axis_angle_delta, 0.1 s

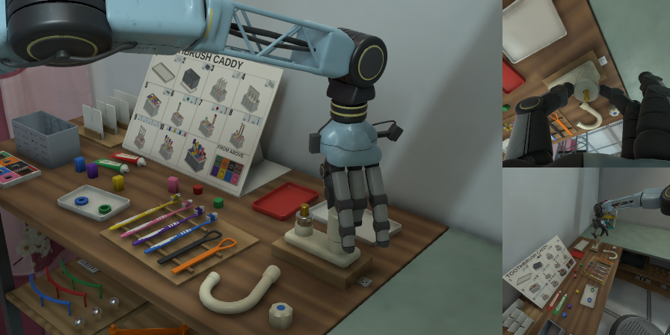R 880 -228 127, 0 -1 -100, -14 -99 1, 41, tips 0 -33 175, 30 99 175, 0 31 177, -30 99 175. Camera 347 -1058 683, 36 83 -44, 92 -40 0

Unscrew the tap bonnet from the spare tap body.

position: 0.0 0.0 0.1; rotation: 0.00 0.00 1.00 22.0; gripper: 2.7; thumb: 0.0 3.3 -1.3; index: 0.0 0.0 0.0; middle: 0.0 -4.7 -2.2; ring: 0.0 0.0 0.0
